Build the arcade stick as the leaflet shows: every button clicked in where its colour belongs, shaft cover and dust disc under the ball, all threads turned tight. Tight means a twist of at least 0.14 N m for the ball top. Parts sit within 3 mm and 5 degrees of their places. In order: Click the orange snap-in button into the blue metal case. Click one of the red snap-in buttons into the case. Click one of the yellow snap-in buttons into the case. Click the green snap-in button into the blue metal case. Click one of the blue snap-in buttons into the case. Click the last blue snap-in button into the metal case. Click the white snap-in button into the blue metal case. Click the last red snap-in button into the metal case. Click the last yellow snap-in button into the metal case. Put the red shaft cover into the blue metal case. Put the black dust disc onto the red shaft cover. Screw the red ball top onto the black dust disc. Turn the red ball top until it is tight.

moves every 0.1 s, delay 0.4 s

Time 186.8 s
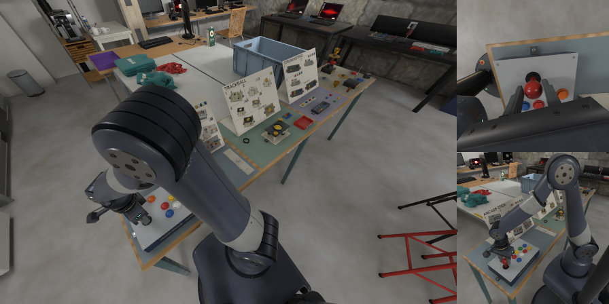C550 R420656301500600500421500561040e477537288

R502500500500500500493
R502500500500501500504
R502500500500509500500
R502500500500520500500
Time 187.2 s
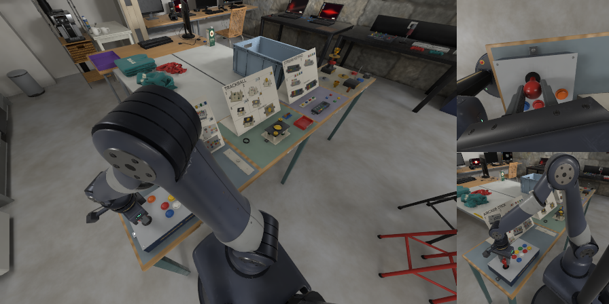C550 R420656302500600500421500561032e478537288

R501500500500526500500
R501500500500529500500
R501500500500529500504
R501500500501528500500
R501500500501519500500
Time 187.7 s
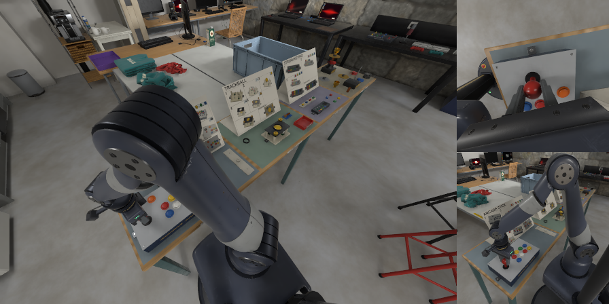C550 R420656302500600500429500570033e478537288

R501499500500508500500
hold
R502499500500500500504
R502499500500500500510
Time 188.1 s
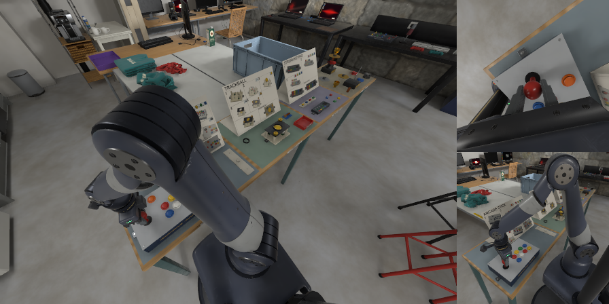C550 R420656301500600500463500593034e477537288

R502499500500500500507
hold
hold
R501500501500499500500
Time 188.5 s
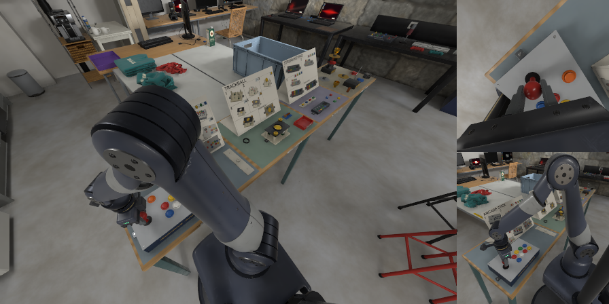C550 R420656301500600500469500595033e477537288

R501500501499487500500
R501499500499471500500
R501499500500461500500
R501499500500460501500
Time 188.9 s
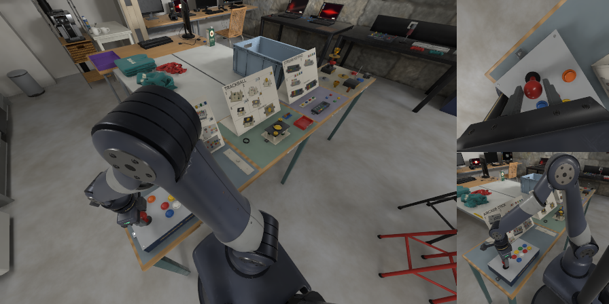C550 R420656301500600500469500595043e477537288

R501500500499473500500
hold
R500500500500498500500
R501499500500500501493
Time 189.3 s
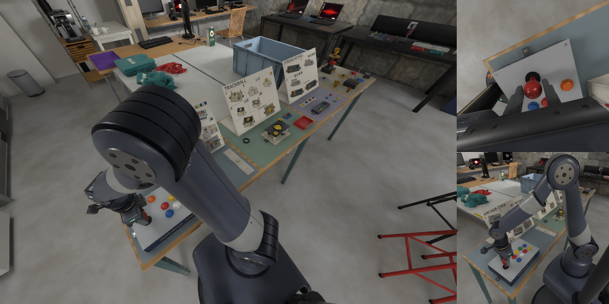C550 R420656301500600500438500578040e477537288

hold
hold
R502500500500500499493
hold
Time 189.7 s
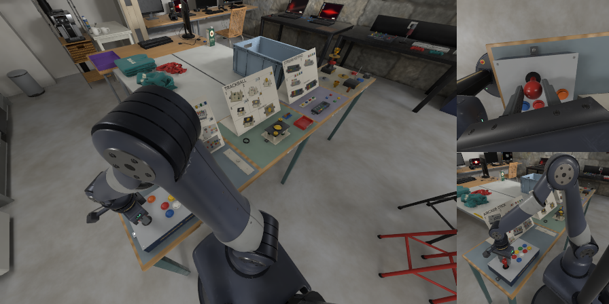C550 R420656301500600500421500561040e477537288

R502500500500500500493
R501500500500501500504
R501500500500509500500
R501500500500520500500
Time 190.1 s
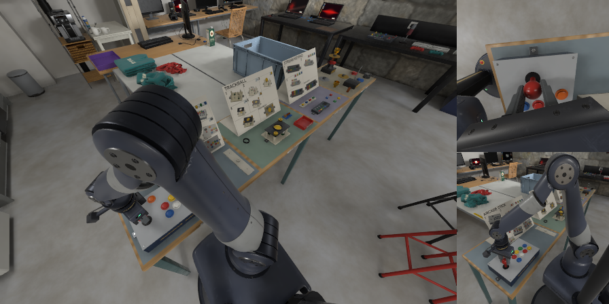C550 R420656302500600500421500561033e477537288

R501500500500526500500
R501499500500529500500
R502499500500529500504
R502499500501528500500
